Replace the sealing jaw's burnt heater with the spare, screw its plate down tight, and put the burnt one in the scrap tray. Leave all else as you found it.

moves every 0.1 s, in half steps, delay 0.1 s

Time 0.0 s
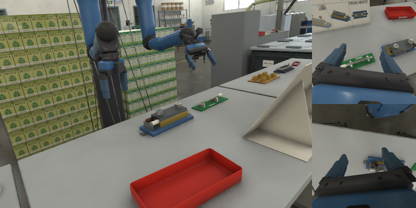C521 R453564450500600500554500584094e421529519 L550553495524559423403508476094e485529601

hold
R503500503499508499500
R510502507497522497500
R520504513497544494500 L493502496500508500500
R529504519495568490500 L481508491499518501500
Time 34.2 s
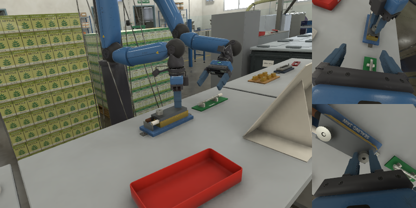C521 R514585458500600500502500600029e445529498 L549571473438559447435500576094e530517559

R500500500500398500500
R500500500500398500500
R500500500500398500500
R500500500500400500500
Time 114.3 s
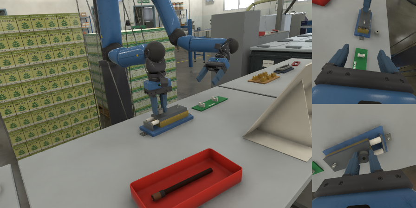C521 R495585442500600500411500455028e444529504 L549570488436558450438500578080e526523568

hold
R500500500500546500500
R498500501500594500500
R498500501500608500500
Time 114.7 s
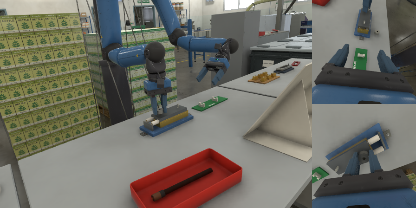C521 R495585442500600500403500477028e444529504 L549570488436558450438500578080e526523568

R498500501500608500500
R498500501500608500500
R498500501500610500500
R498500501500610500500
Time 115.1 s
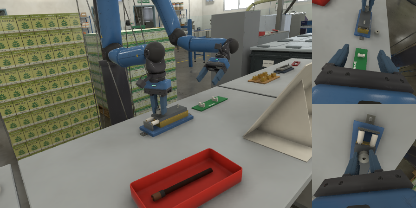C521 R495585442500600500418500557028e444529504 L549570488436558450438500578080e526523568

R498500501500610500500
R498500501500610500500
R498500501500610500500
R498500501500608500500
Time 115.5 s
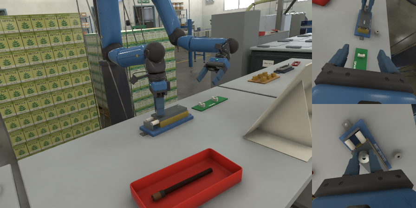C521 R495585442500600500487500599028e444529504 L549570488436558450438500578080e526523568

R498500501500608500500
R498500501500610500500
R498500501500610500500
R498500501500610500500
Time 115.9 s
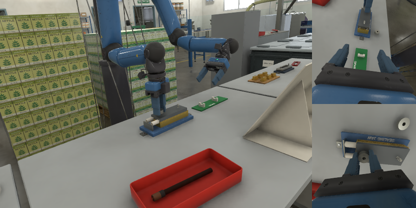C521 R495585442500600500565500576028e444529504 L549570488436558450438500578080e526523568

R498500501500610500500
R498500501500610500500
R498500501500608500500
R498500501500610500500
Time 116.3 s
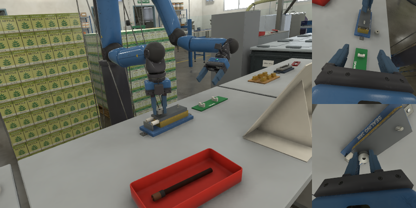C521 R495585442500600500600500503028e444529504 L549570488436558450438500578080e526523568

R498500501500610500500
R498500501500608500500
R498500501500608500500
R498500501500610500500
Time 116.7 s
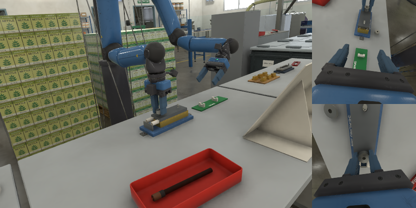C521 R495585442500600500570500428028e444529504 L549570488436558450438500578080e526523568

R498500501500610500500
R498500501500610500500
R498500501500610500500
R498500501500610500500
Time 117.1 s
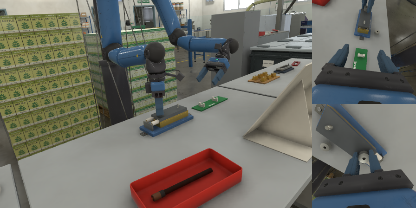C521 R495585442500600500493500400028e444529504 L549570488436558450438500578080e526523568

R498500501500602500511
R498500501500562500500
R498500501500520500500
hold
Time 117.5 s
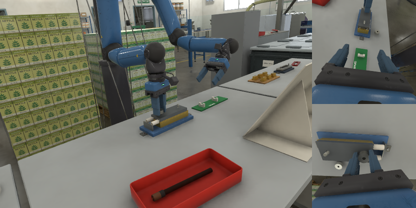C521 R495585442500600500438500421028e444529504 L549570488436558450438500578080e526523568

R498500501500500500500
hold
hold
hold
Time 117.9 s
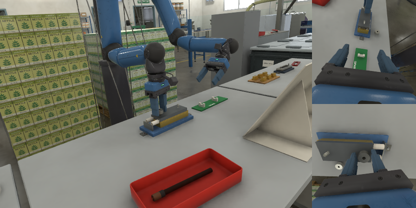C521 R494585442500600500438500422039e444529504 L549570488436558450438500578080e526523568

hold
hold
R500500500500454500500
R500500500500406500500
R500500500500392500500
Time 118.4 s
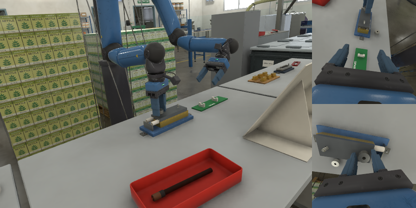C521 R494585442500600500459500409039e444529504 L549570488436558450438500578080e526523568

R500500500500392500500
R500500500500390500500
R500500500500390500500
R500498500500392500500
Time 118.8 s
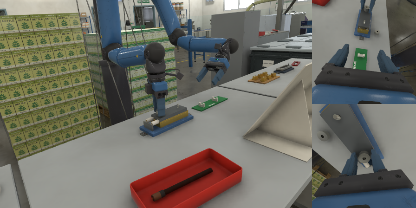C521 R495585442500600500540500408039e444529504 L549570488436558450438500578080e526523568

R500498500500392500500
R500500500500390500500
R500500500500390500500
R498500501500390500500
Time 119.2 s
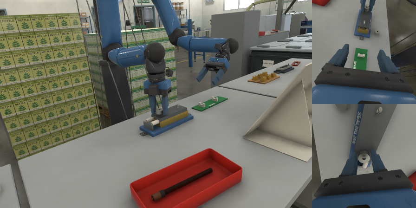C521 R495585442500600500595500468039e444529504 L549570488436558450438500578080e526523568

R498500501500392500500
R500500500500392500500
R500498500500390500500
R500498500498390501500
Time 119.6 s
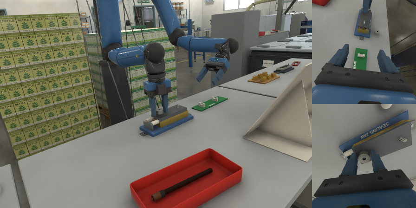C521 R495585442501600500587499549039e444529504 L549570488436558450438500578080e526523568

R500500500498390501500
R500500500501390502500
R500500500501392502500
R500500500500392500500
